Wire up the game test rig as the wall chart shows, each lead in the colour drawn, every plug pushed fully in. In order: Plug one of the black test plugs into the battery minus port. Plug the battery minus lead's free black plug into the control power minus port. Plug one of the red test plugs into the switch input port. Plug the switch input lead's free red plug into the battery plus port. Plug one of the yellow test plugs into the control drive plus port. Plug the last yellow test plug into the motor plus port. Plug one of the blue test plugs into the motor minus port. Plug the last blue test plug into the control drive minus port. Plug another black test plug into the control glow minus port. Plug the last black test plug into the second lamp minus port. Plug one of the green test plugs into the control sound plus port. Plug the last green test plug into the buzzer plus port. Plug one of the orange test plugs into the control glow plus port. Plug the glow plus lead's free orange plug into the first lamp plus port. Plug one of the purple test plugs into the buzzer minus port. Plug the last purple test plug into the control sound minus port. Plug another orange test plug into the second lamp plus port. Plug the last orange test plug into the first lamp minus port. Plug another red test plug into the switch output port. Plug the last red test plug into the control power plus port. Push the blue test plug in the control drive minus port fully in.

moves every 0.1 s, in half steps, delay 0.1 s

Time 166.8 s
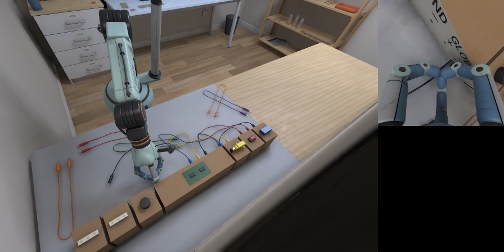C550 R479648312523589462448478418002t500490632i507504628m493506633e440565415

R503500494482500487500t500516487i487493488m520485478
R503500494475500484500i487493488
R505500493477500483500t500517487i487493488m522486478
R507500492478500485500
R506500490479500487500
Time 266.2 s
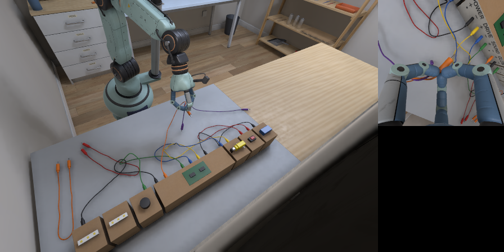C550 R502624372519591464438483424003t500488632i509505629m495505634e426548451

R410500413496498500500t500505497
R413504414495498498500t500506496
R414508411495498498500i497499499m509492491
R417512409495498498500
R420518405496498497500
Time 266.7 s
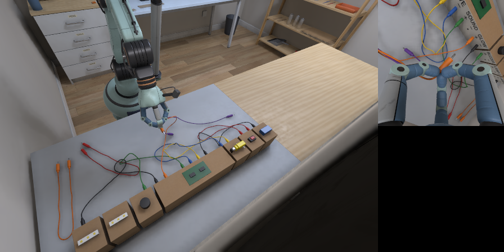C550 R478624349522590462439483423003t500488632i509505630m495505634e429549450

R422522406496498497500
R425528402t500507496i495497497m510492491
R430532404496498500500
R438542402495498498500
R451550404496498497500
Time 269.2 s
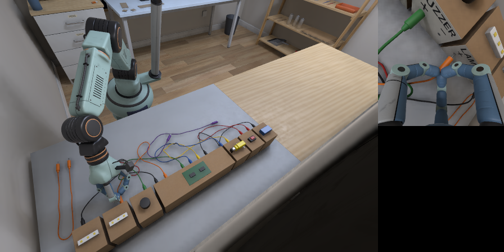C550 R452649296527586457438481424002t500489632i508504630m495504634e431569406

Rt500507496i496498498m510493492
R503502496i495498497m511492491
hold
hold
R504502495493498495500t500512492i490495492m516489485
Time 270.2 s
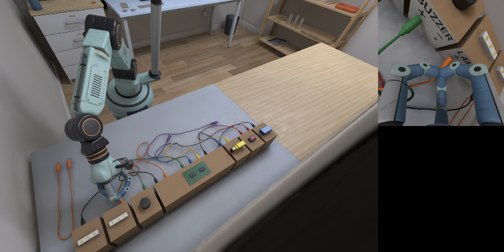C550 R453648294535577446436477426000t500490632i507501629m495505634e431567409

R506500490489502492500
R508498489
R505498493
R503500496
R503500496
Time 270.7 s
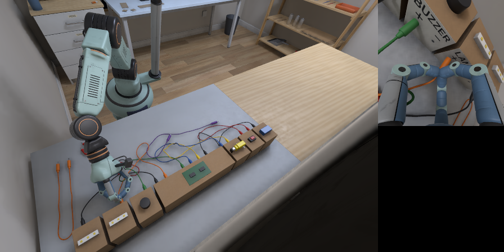C550 R454648294537572442435476428000t500490632i507501629m495505634e430567409

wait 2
R501498497t500515489i486494488m521486478
R500498500t500505494i495500495m509493488
R499498503t500494499i506506502m494502497
R496498505t500490500i510509503m488505498
R492496511t500489502m486505500
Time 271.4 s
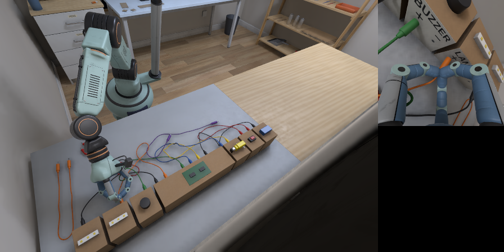C550 R454648294537572441435476428005t500488631i509504629m493505631e430566410

R494492517501498502500t500494501m491504501
R494482535501494506500m497502501
R499468556501488511500t500501500
R513460580505476520500
R528456599510462531500
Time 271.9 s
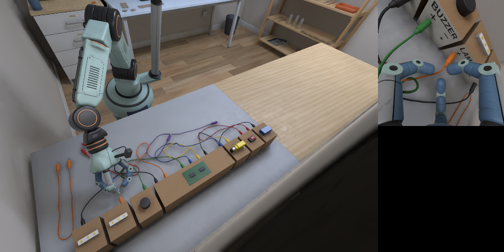C550 R453643304537574444441472424024t500480632i517510632m482510632e431559421

R539458607513450536500
R542462607514442538500
R545464605516438537500
R547466604518436531500
R548466606519436526500
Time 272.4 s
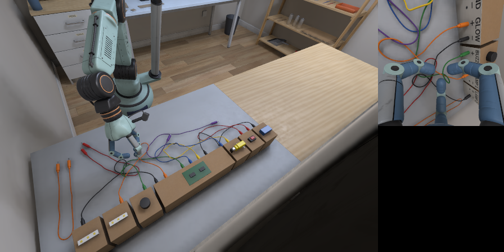C550 R462633330532589468489470405024t500480632i517510632m483510633e432553434

R549470603519438522500
R547474597516446516500
R542478584515458510500
R532484565510472506500
R522492543506484503500
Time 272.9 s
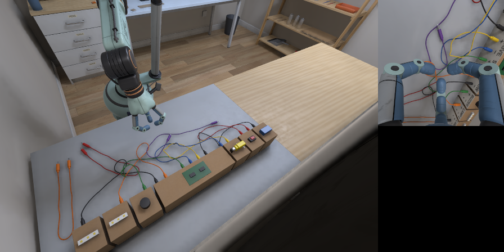C550 R474626358525597495541485410024t500480632i517510632m483510633e432551442

R512496521
R506498506
hold
hold
R507508487502488499500
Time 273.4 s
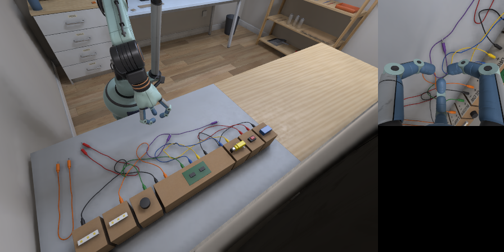C550 R477625363524597499548488413024t500480632i517510632m483510633e432550444

R515516473503474501500
R516526468505452502500
R517534472507430501500
R514538476510422497500
R513538479510420494500
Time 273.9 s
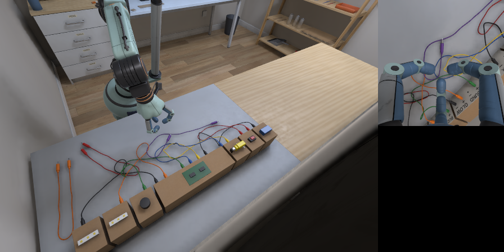C550 R480630358522597511574491434024t500480632i517510632m483510633e436555431

R512538480512420489500
R511538482513422486500
R512538484512432484500
R512536489511442482500
R509536495508460486500
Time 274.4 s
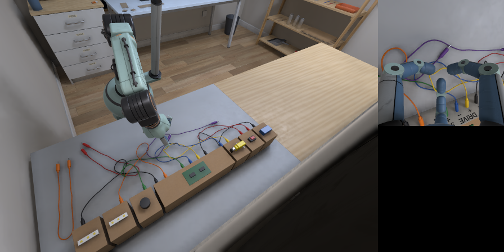C550 R483640353515592535599485498024t500480632i517510632m483510633e443568412

R506532499503480494500
R504518503501492497500
R501506502
hold
hold
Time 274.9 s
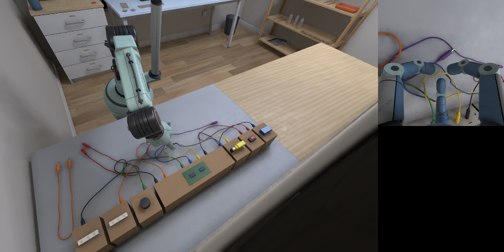C550 R485646353513590542596478517024t500480632i517510632m483510633e445573407

R507494512497504504500t500496500i503502500m497501500
R513488527493510508500
R516492532481524515500
R514502529473538522500
R512510525469544522500
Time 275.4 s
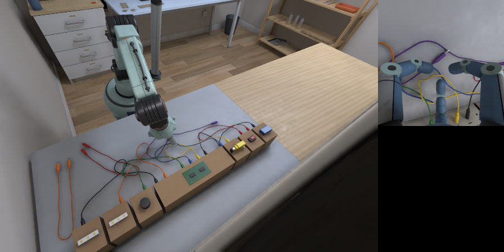C550 R487645358510594532599487506030t500477633i520512632m480511633e445568413

R510516522466544521500
R507518517468540516500
R507520512472536511500
R504524507482524508500
R502526503491510505500
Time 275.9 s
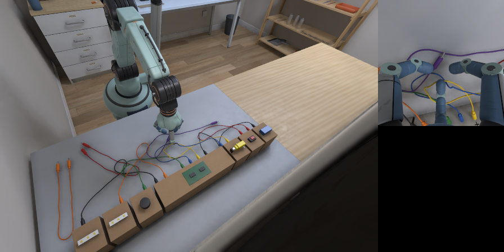C550 R489650362501600502596500471031t500477632i520512632m480511633e443558428

R501528502
R501528502
R500524500
R500518500
R500512500
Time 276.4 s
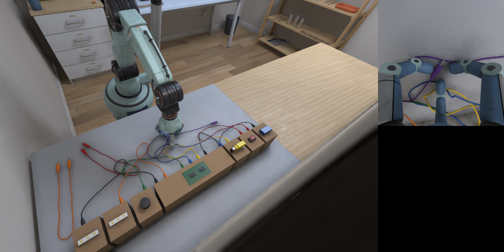C550 R489657362500600500595501469031t500477632i520512632m480511633e444559428

R500506500
hold
hold
hold
R500502500500502500500t500506500i497497500m504498500
hold
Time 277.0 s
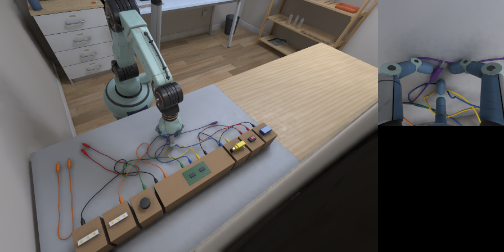C550 R489658362500600500595500469031t500477632i520512632m480511632e444559427

Ri496497500m504498500
Rt500503500i496498500m504498500
R500502500t500503500i496498500m504498500
Ri496498500m504498500
Rt500503500i496498500m504498500
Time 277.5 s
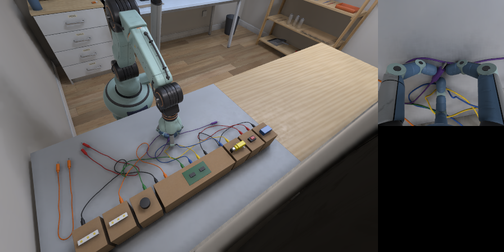C550 R489658362500600500595500468018t500484632i515508632m485509632e444559427

Rt500498500i501500500m504497500
Rt500501499i498499499m502498499
Rt500503498i495497497m504497497
hold
hold
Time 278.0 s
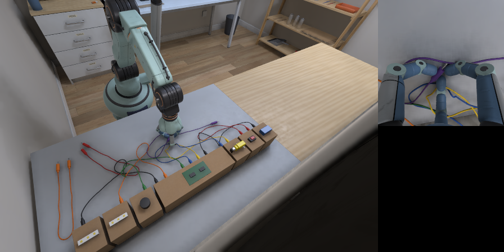C550 R489658362500600500595500468013t500484632i513508632m489507632e444559427

hold
Rt500503499
hold
hold
R500496500
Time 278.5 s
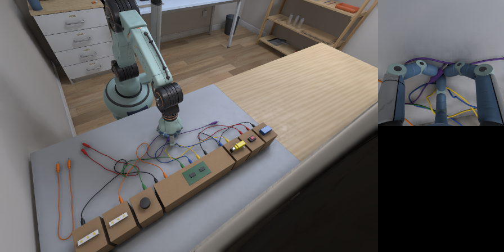C550 R489658362500600500595500468011t500485632i511508631m490506631e444559427

R501492502
R504488516i498497499m501499499
R510488531i498498499
R513490541t500503499m501499500
R513496541
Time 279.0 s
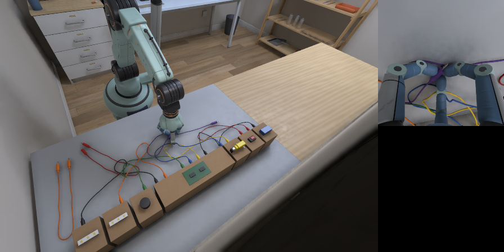C550 R491656367500600500595500468011t500485632i511508632m490506631e443557431

R512500539
R512500539
R512500539
R512500539
R512506539
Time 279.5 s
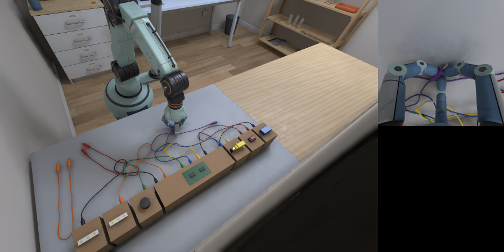C550 R494655377499600500595500468011t500485633i511508632m490507632e442555435

R513510536
R508510523502500499500
R504506507
R500504500
hold
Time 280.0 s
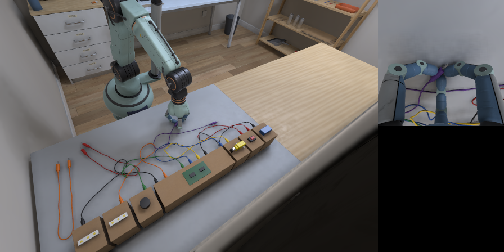C550 R497657384500600500595500468011t500485633i511508632m490507632e441554437

hold
Rt500502499i499498499
Rt500501500i500499500m500499500
Rt500499500i501501500m499501500
Rt500497500i503502500m497502500
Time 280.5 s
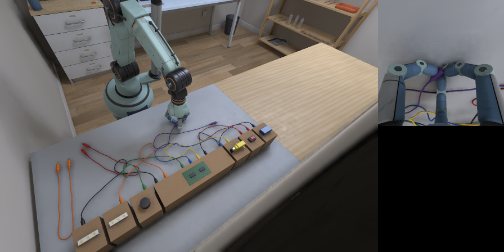C550 R496657384500600500595500468012t500484633i512508632m490507632e441554437

Rt500495500i504503500m495503500
Rt500492499i508503500m491504500
Rt500495500m492504501
hold
hold
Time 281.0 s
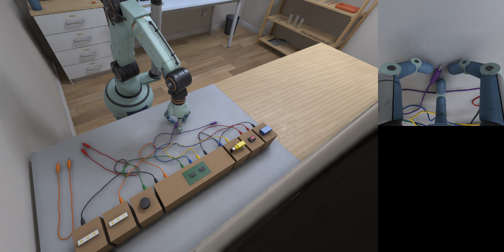C550 R496657384500600500595500468029t500477633i519511632m481511632e441554437

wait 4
R500498500
R500494500
R500486500
R499480498501498497500
R495478491510486492500
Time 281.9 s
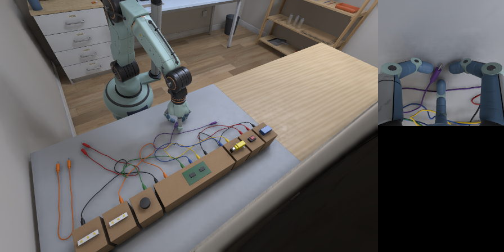C550 R496656384500600500595500468031t500477633i520512632m480512632e441554437

R489480481520472487500
R489482476525466484500
R489482476525466484500
R489482476525466484500
R489482476525466484500
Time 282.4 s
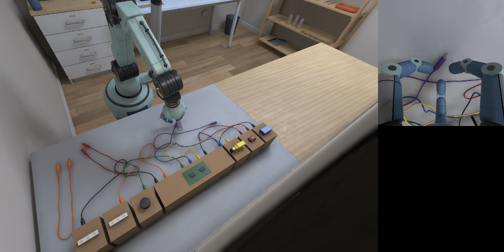C550 R494650380510598519599492490031t500477633i520512632m480512632e441556433

R489484476525466484500
R491484480524468486500
R493490488516480491500
R498498497505492497500
hold
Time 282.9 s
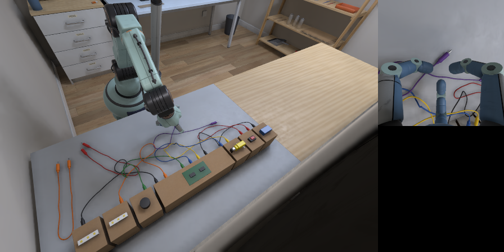C550 R492646375514590542596478515031t500477633i520512632m480512632e444562422

hold
R505526504490494503500t500503499i497498500m503498500
R510546510482488505500t500505498i496497498m505497498
R511546515486490503500t500503500i498498501m502498500
R504534511t500504498i495497497m505497497
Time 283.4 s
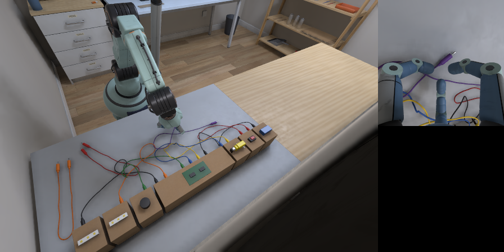C550 R493651376510592537596481521026t500479632i518511632m482511632e445562423

R502524508t500498501i501501501m499500501
R501518506t500499501i501501501
R502510503m498501502
R501508502
Rm499501501
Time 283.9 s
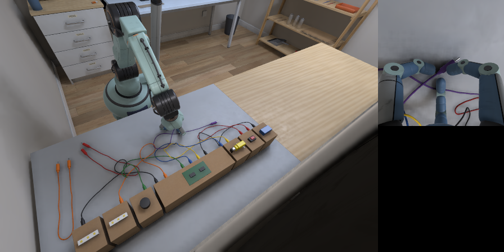C550 R494657378509593535596482523023t500481632i517510631m483509632e446562423

Ri501501502
hold
Ri501501503
Rt500504501i498499502m503498501
R502508503i497498502
Rm504498500
Rt500504500i497499501m504498500
Rt500504500i497499502m505498500
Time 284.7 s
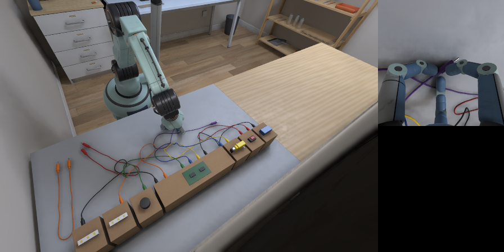C550 R494657378510593535596482523016t500485633i515508631m487508633e446562423

Rt500504500m504498500
Rt500504500i501501502m504497500
R500508500t500499500m504497500
Rm504497500
Rt500501499m501500499
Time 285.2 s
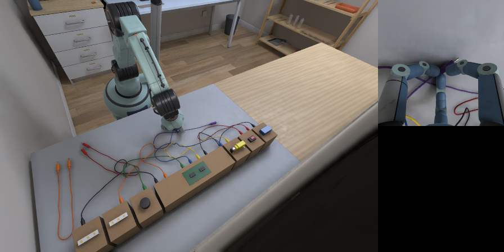C550 R494657378510593535596482523010t500488633i515509631m492505633e446562423

Rt500504498i498499500m503498497
Rt500505498i497499500m504498496
hold
hold
hold
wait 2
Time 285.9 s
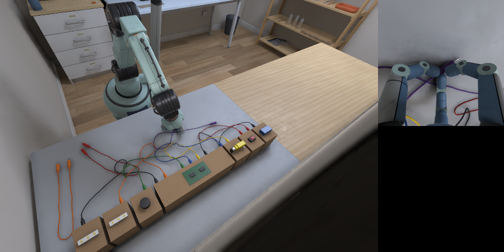C550 R494657378510593535596482523008t500490632i514508629m493505632e446562423

R501502502
R501498502
R501490502
R498480501m503497497
R498470501t500502499i500500501m503497498
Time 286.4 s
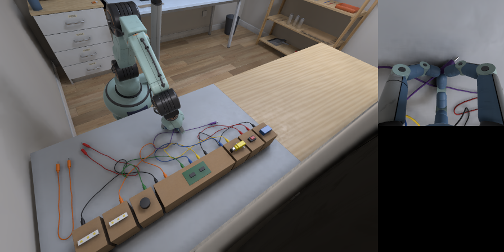C550 R494656379509593535596482523007t500490632i513508630m493505633e445561424

R500466500
R502464499
R500468500
R500480500
hold
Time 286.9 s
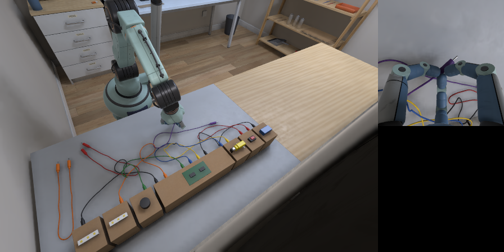C550 R494647379510593534596482523007t500490632i513508631m493505633e444559426

hold
Rt500503499
R498496501501502502500t500504498i499499499m504496496
R490472506499508503500t500503498
R477444508496518505500t500503498
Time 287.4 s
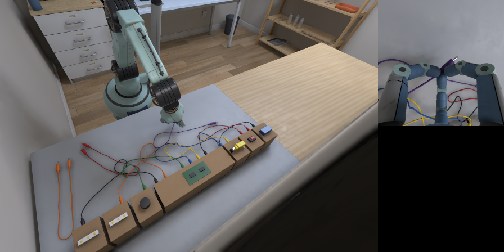C550 R494645379509593535596483521006t500490632i513507631m493506633e444559426

R457424497491538509500
R441416476487560514500t500504498i499499500m505495496
R433430450486572512500i498499499
R432448432485578511500t500505497i497498499m507494495
R437470420488578507500t500506496i496498498m508493493
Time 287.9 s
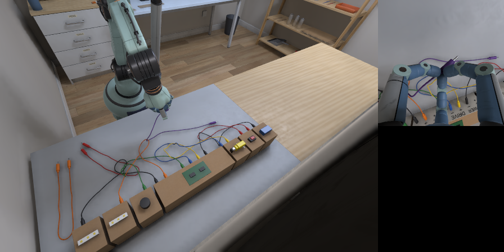C550 R478625370514598517594492468005t500491633i511506630m494506633e435552438

R442482413486580503500t500507496i496498498m509493493
R449496412487580501500t500508495i496498498m510492492
R453504412489580497500
R458512411489580492500
R460520408489580488500i497499499
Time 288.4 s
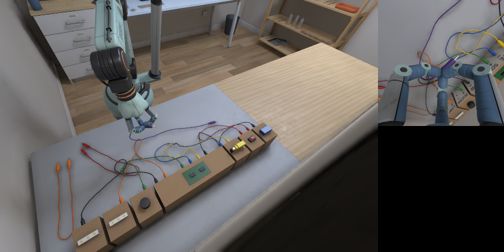C550 R464624345519598494546485412002t500492632i509504628m495507634e433554434

R469528407489578485500
R474536404489578481500
R480548403492576477500
R487558402493572474500
R500564413493562474500
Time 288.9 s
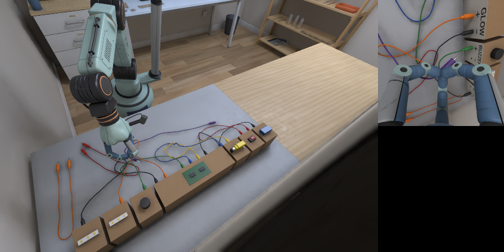C550 R458633321524593474480478404002t500492632i508504629m495507634e433558425

R509560431493550479500
R515550453495532487500
R516538468496516493500
R510522485498506497500
Rt500506497i499500500m507492494
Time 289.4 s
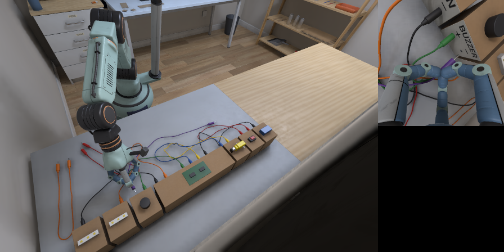C550 R460646307525589462447480417002t500492632i508504629m495507634e434564414

hold
R502500499
hold
hold
R509502495505506502500
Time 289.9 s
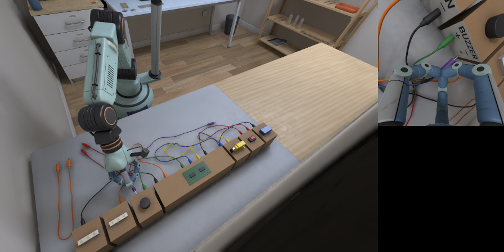C550 R460646306525589462447480418002t500492633i509504629m495507634e434565413

R514504488510512506500
R509506488507508505500
R501508490
R496506493
R496508493500500500500
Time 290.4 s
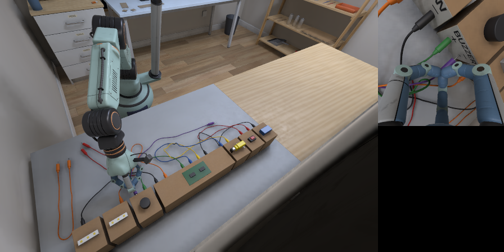C550 R461648304521591465443482420002t500492633i509504629m495507634e435568409

R499508494
R499506494
R502502495
R506498494
R508496493
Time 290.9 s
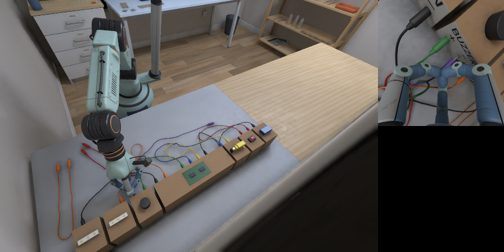C550 R461649303521591465443482420002t500492633i509504629m495507634e435569408

R508496493t500507495i497499499m509491492
R506498494
Rt500508494i496498497m511490490
hold
Ri496499498
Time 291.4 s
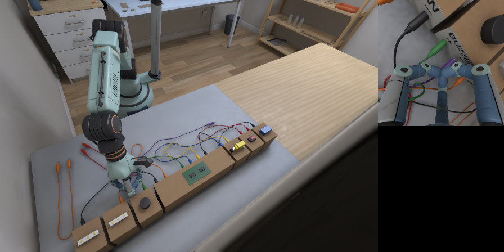C550 R462649302521591465443482420001t500492633i508504629m495507634e436570407

R503500496499500498500t500510493i494498496m513489488
R504498495489500492500t500515488i488494490m519485480
R506498494479500487500t500518485i485492486m522483475
R508498493474500482500
R509500491473500481500i485493487
R508500489473500481500m523483475
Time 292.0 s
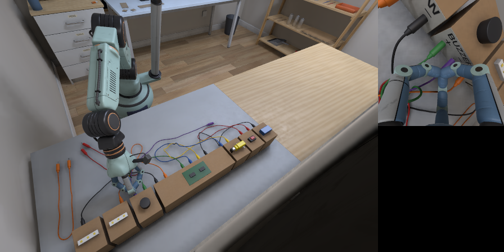C550 R463648301528584455442478422000t500493633i507503628m495507634e435566411

R506502490475500484500
R505500488483500491500
R507498487
R506498490
R503498494497502499500
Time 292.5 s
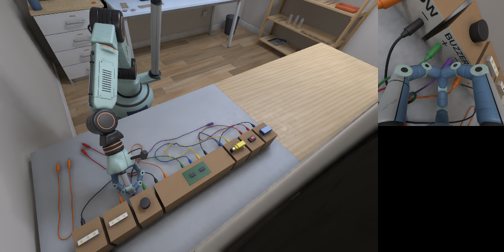C550 R463648300537572442439472426000t500493632i507503629m494507634e434564414

hold
R503498494
hold
hold
R501498497t500515488i487494489m520485478
R500498500t500505494i496499496m509492489
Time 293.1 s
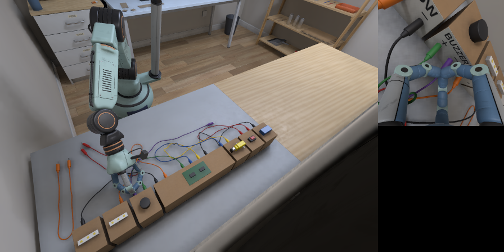C550 R463648300537572441438472427000t500493633i507503629m495507634e434564414

R498498501t500492500i506505502m494500497
R496496505t500487502i510507504m488503499
R494496510t500486502m487504499
R494494517500498500500t500489500m491503501
R501484531501496502500t500493499m496501501
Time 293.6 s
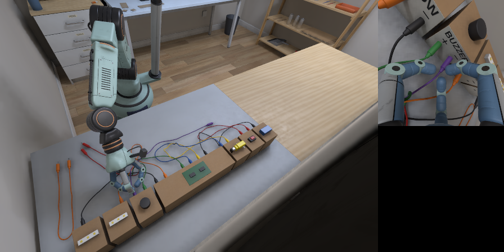C550 R463648302537572441438471427022t500480633i516509632m484510632e433563416

R514472550503494505500m499500501
R538468568504488511500t500502500
R558468580505482518500t500504500
R566470582509478520500t500504500
R571472582510474522500
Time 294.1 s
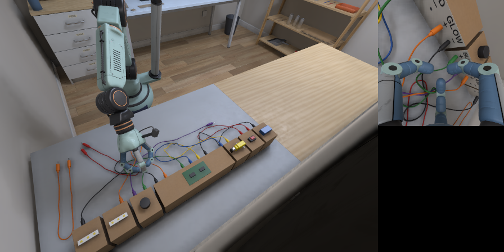C550 R472640319536577447450468419025t500478633i517510633m482510633e434556428

R574474580510470522500
R576476579512468521500
R577478581513466520500
R579478580513466520500
R578478578512466518500
